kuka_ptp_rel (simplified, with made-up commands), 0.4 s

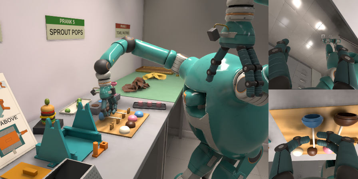R joints 128 60 -106 93 -60 70 -1, 513 -144 892, -13 11 -98, -64 -77 0, 16, tips 0 -17 130, 12 16 131, -12 16 131. L joints 47 135 -1 100 -44 103 -70, 345 398 1166, 0 0 -100, 0 -100 0, 126, tips 0 75 145, 12 -74 147, -12 -74 147. Torso joints 403. Base. Camera 758 812 1283, -35 -90 -26, -94 35 3

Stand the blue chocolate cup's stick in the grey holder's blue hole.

R: PTP_REL {A1 -1.19, A2 -0.51, A3 -0.29, A4 0.41, A5 -0.93, A6 -1.48, A7 0.50}
R: GRIP(3.8)
R: SET_thumb({thumb_x 0.0, thumb_y 3.0, thumb_z 0.1})
R: SET_index({index_x 0.0, index_y -5.5, index_z 0.0})
R: SET_middle({middle_x 0.0, middle_y -5.4, middle_z 0.0})
L: PTP_REL {A1 -0.06, A2 0.02, A3 0.03, A4 -0.01, A5 0.01, A6 -0.02, A7 0.00}
